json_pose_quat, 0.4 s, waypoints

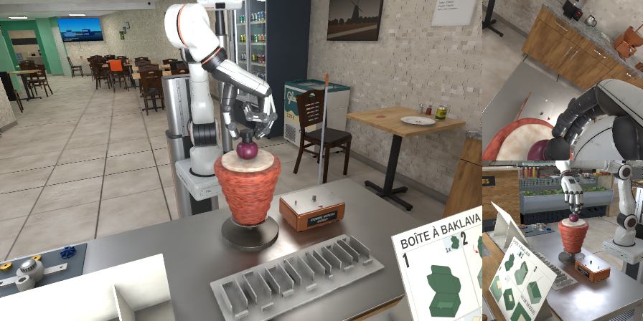R 539 -48 334, 0 -1 -100, 26 97 -1, 38, tips 21 35 177, 34 95 178, 9 93 178, -14 57 94, -30 55 84. Camera 1181 -394 571, -82 41 -40, 46 88 -4
{"arm": {"position": [0.539, -0.048, 0.334], "rotation": [0.001, -0.130, -0.992, 0.007], "gripper": 0.038, "thumb": [0.021, 0.035, 0.177], "index": [0.034, 0.095, 0.178], "middle": [0.009, 0.093, 0.178], "ring": [-0.014, 0.057, 0.094], "little": [-0.030, 0.055, 0.084]}}

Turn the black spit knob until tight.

{"arm": {"position": [0.538, -0.048, 0.335], "rotation": [-0.006, -0.436, -0.900, 0.003], "gripper": 0.020, "thumb": [0.022, 0.044, 0.175], "index": [0.034, 0.090, 0.178], "middle": [0.009, 0.090, 0.177], "ring": [-0.014, 0.057, 0.093]}}
